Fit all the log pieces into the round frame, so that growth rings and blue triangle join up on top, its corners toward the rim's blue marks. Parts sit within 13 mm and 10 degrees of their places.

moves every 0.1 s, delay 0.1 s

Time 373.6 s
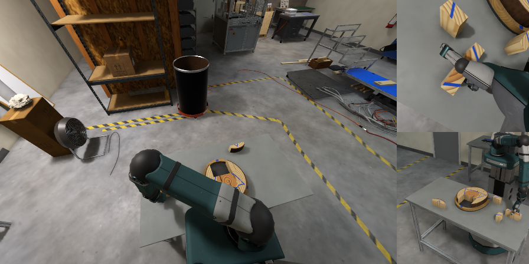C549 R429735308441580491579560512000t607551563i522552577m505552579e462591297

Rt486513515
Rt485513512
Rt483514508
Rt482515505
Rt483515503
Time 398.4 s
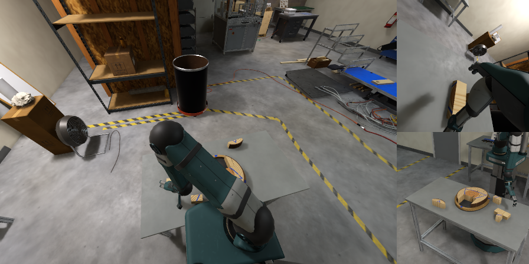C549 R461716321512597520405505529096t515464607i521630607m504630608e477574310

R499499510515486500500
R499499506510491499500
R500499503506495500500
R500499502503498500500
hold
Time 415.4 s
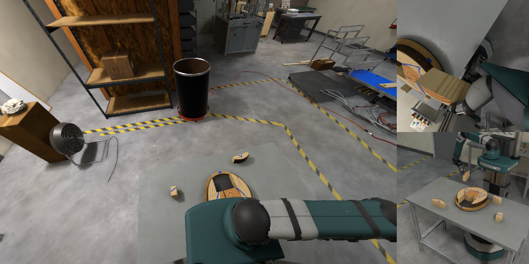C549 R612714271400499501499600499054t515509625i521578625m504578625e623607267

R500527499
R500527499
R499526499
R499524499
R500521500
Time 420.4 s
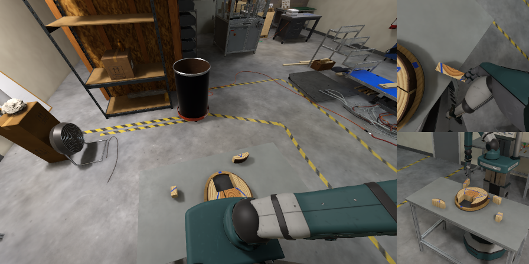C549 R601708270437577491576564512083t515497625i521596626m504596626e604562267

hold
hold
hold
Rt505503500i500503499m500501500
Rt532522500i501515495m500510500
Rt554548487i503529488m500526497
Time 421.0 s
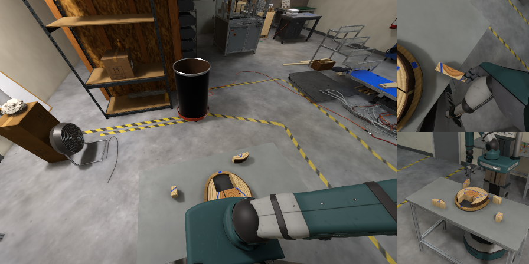C549 R600708269441580491579560512083t519499625i521597625m504597626e603561267

Rt551572468i505537479m500539490
Rt517580454i504530478m500544478
Rt487563461i503518484m500530480
Rt479536477i501509491
Rt492511492i500501499m500504496
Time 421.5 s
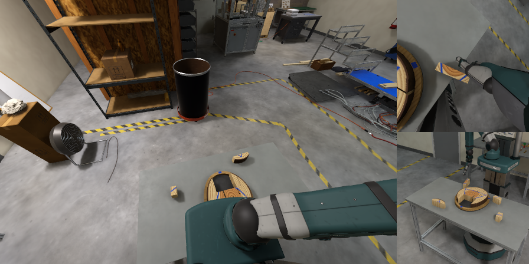C549 R600708270441580491579560512034t566596578i526640600m504650605e603561267

Rt496502499i499484511m501491507
Rt502497503i497459515m501467516
Rt499498504i497450506m501447511
Rt503496503i498458495m500449501
Ri499479494m500469495
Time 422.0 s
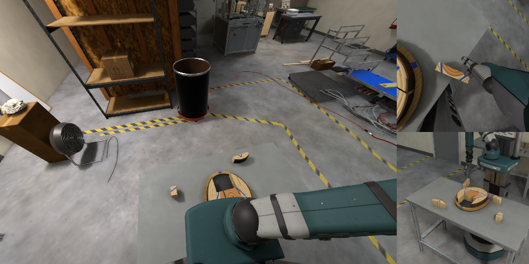C549 R600708269441580491579560512000t560600578i523595611m505607619e603561267

Rt502498501i500492496
Rt503497501i500497498m500494496
Rt502498501m500496497
Ri499475479m500471475
Rm500472477
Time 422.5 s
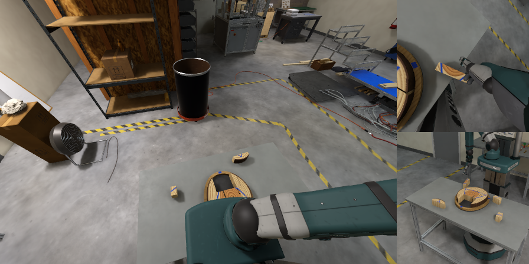C549 R600708269441580491579560512000t564596579i523579604m505583611e603561267

Ri501480477m501478475
Ri501499499m501499499
Rt499500500i500499499m500499499
Rt497501500i500499498m500499498
Rt496502499i500498497m500498497
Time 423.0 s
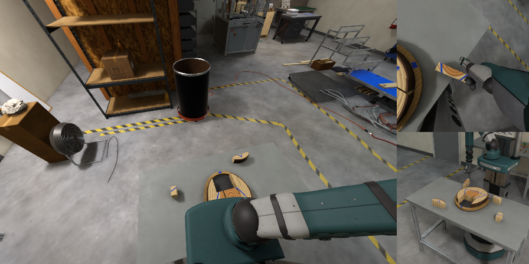C549 R600708269441580491579560512000t564596580i522556584m505558589e603561267

Rt495502499i500498496m500498496
Rt495502499i500498496m500498496
Rt495502499
Ri500499497m500499497
Rt497501500i500499498m500499497
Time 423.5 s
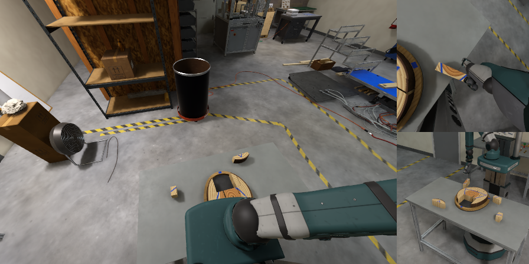C549 R600708269441580491579560512000t557599578i522553578m505554582e603561267

Rt507497501i500499499m500498498
hold
Rt507497501
Rt504498501
hold
hold
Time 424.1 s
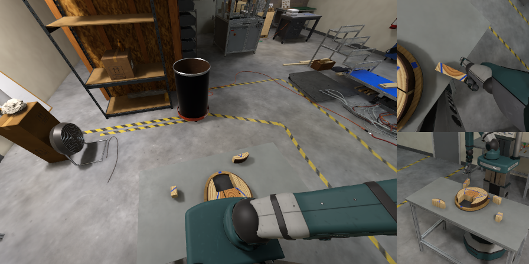C549 R600708269441580491579560512000t564595580i522552576m505552579e603561267

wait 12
Rt508497495
hold
Rt508496496
Rt508495497
Rt508494497
Rt509494498
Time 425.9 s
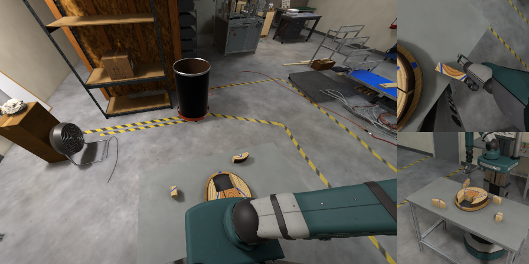C549 R600708269441580491579560512000t574591575i522552576m505552579e603561267

Rt509493498
Rt509492497
Rt509493497
Rt509492497
Rt509491496
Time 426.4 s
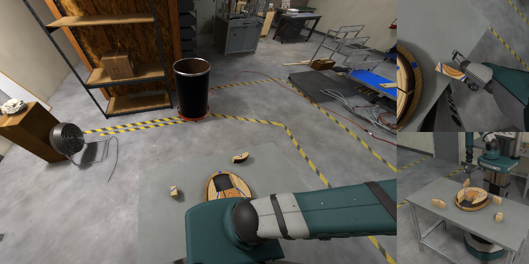C549 R600708269441580491579560512000t587581571i522552576m505552579e603561267

Rt508492496
Rt503495500
Rt508491495
Rt508491495
Rt508491494
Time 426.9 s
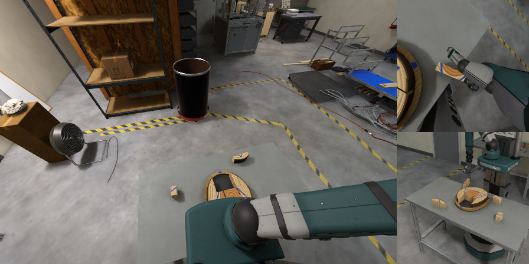C549 R600708269441580491579560512000t598570567i522552576m505552579e603561267

hold
hold
Rt501499499
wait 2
Rt500500499
hold
Rt501500499
hold
B499500500
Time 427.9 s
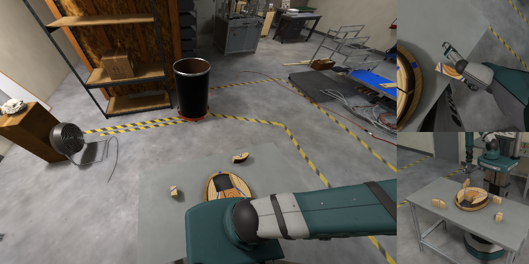C549 R600708269441580491579560512000t606561560i522552576m505552579e603561267

Rt500500499 B492500502
Rt501499499 B480500506
B466500510
Rt501499499 B454499514
Rt501499499 B446499517
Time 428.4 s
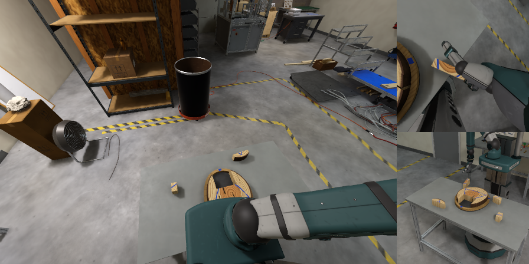C549 R600708269441580491579560512000t608560558i522552576m505552579e603561266

Rt501498499 B442499516
Rt501498499 B441499516
Rt501499499 B444499516
Rt501499499 B451499514
B462500511
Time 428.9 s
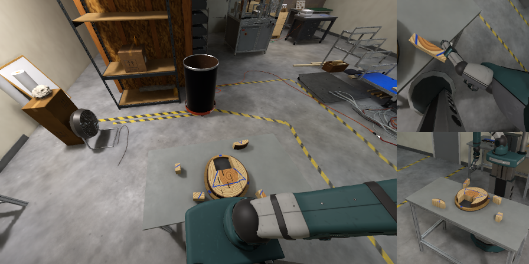C549 R600708270441580491579560512000t609558557i522552576m505552579e603561268

B476500506
Rt501500499 B490500503
R500500502
hold
Rt501499499
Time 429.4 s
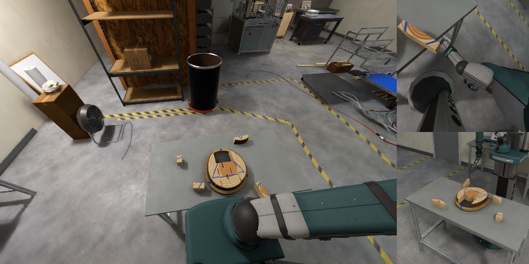C549 R600708269441580491579560512000t611558556i522552576m505552579e603561267

hold
hold
hold
R496501511500511500500t500500499
R494502523500523500500
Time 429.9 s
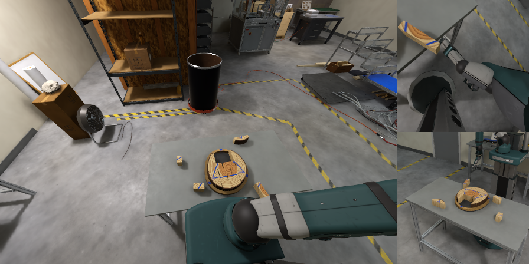C549 R600708269441580491579560512000t611557555i522552576m505552579e603561267

R498503536500532500500t500501499
R503503544500537500500
R504503548500538500500
R503504549500538500500
R501504548500539500500t500500499
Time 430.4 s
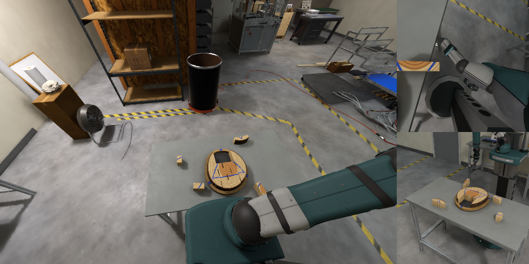C549 R600709290445580525572560467000t611558553i522552576m505552579e602562282

R499503547500539499500
R493503542500539499500
R487503535500537500500
R484503526500532500500t500501499
R486502517500525500500
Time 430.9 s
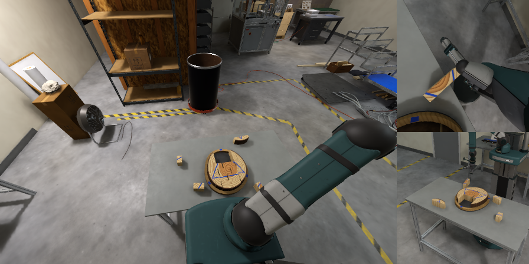C549 R598711315475580555533560427000t611558552i522552576m505552579e595564304

R492501508500515500500
R498501503500506500500t501500499
hold
hold
Rt501498501
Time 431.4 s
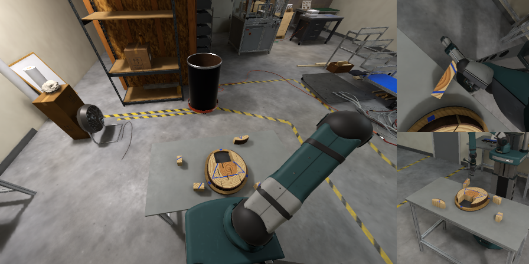C549 R595712320489580559514560421000t612558551i522552576m505552579e591565310

Rt500498502
R500501501t501498501
R498508510500497500500t500499501
R496517519500493500500
R495526524500492500500t500499502
R496531523500493500500t500500501
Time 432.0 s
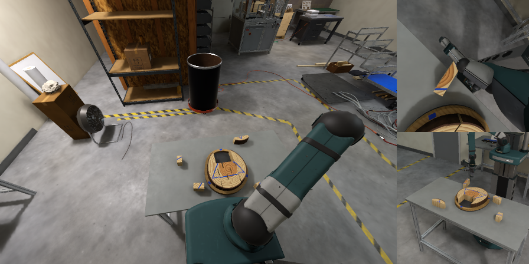C549 R594716324486580558518560422000t613556553i522552576m505552579e591569315

R498533513500495500500t500500501
R499533504t500500501
R500526500t500499502
R500516500
R500507499t499499502
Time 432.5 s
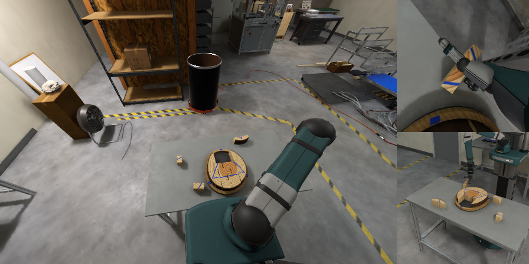C549 R592733331482580557524560423000t613555555i522552576m505552579e594585324

Rt499499502
hold
Rt498501502
Rt498488510
Rt497487514
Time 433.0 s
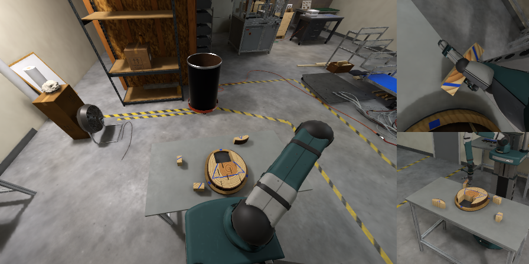C549 R592735330482580557523560424000t611555558i522552576m505552579e594587325

Rt493496516
Rt484513516
Rt481517512
Rt480518508
Rt479518504
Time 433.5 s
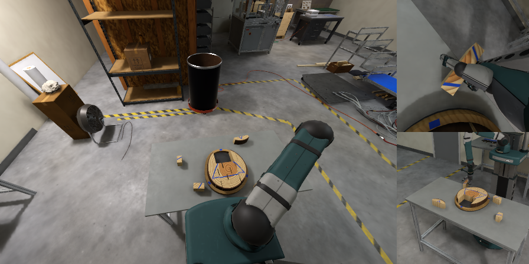C549 R592735330482580557523560424000t594558582i522552576m505552579e595587325

Rt479517500
Rt478515498
Rt478514495
Rt479512492
Rt479511490
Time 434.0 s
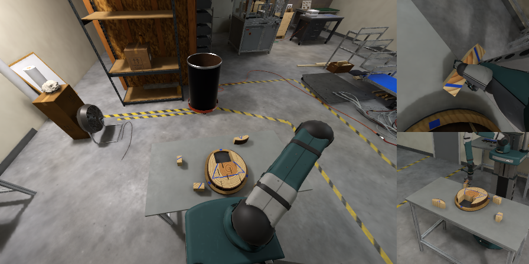C549 R592735330482580557523560424000t567579582i522552576m505552579e594587325

Rt479510491
Rt486506497
Rt490503500
hold
R500497503
